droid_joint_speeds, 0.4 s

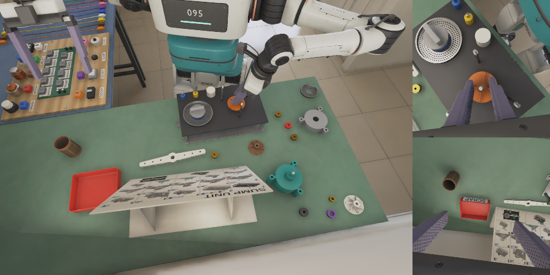R joints 151 75 -112 116 -72 91 -154, 418 -320 1124, 46 14 -88, -30 95 0, 128. L joints 97 71 -88 140 -72 76 -31, 278 164 920, -6 -35 -94, -99 17 0, 30. Torso joints 302. Base. Camera 769 166 1572, -43 -11 -90, -18 98 -3

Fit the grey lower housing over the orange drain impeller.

[0.00, 0.00, 0.00, 0.00, 0.00, 0.00, 0.00, 0.00, 0.33, -0.01, 0.36, -0.17, 0.55, 0.42, 0.05, 0.72, 0.000, 0.000, 0.000, 0.000]
